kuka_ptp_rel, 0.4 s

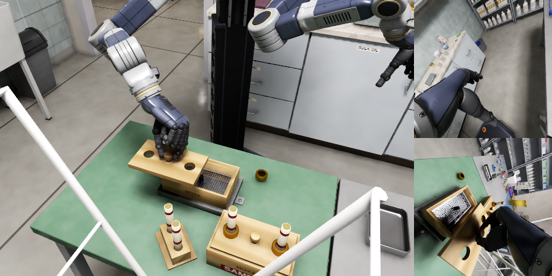R joints 67 55 -73 90 71 -65 -67, 550 -293 165, 40 -20 -89, 37 93 -4, 8, tips 16 31 124, 15 63 125, 6 45 62, -10 43 56, -22 42 51. L joints -43 66 65 98 -96 -94 51, 448 315 256, 4 -2 -100, 20 -98 3, 96, tips 15 12 123, 21 -106 124, 4 -106 125, -13 -107 122, -28 -104 102. Torso joints 656. Base. Camera 1086 -282 682, -74 11 -66, 14 99 1

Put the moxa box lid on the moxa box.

R: PTP_REL {A1 -1.52, A2 -6.85, A3 -7.99, A4 7.01, A5 -14.77, A6 4.91, A7 12.26}
R: GRIP(0.0)
L: PTP_REL {A1 -0.09, A2 -0.09, A3 0.05, A4 0.00, A5 0.04, A6 0.02, A7 0.11}
